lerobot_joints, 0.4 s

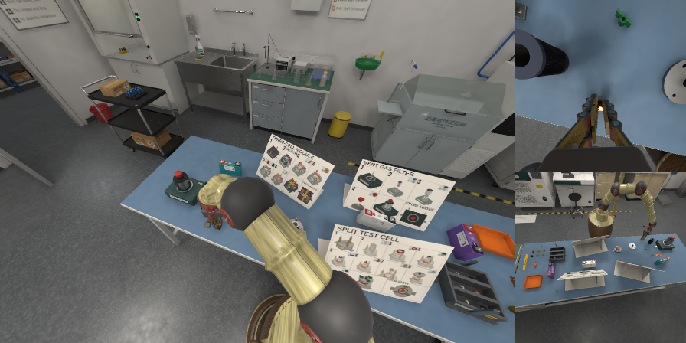R joints -54 30 35 77 0 38 44, 399 508 34, 0 0 -100, 18 -98 0, 9. Torso joints 279. Base. Camera 53 217 917, 65 15 -75, 22 -97 0
{"j1.pos": -54.1, "j2.pos": 29.8, "j3.pos": 34.6, "j4.pos": 77.1, "j5.pos": -0.5, "j6.pos": 38.1, "j7.pos": 44.2, "grip.pos": 7, "t1.pos": 278.7, "forward.pos": 0.0, "left.pos": 0.0, "turn_left.pos": 0.0}

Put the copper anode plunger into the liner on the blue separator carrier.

{"j1.pos": -52.9, "j2.pos": 25.9, "j3.pos": 34.5, "j4.pos": 79.9, "j5.pos": -0.5, "j6.pos": 39.4, "j7.pos": 42.9, "grip.pos": 5, "t1.pos": 278.8, "forward.pos": 0.0, "left.pos": 0.1, "turn_left.pos": 0.0}
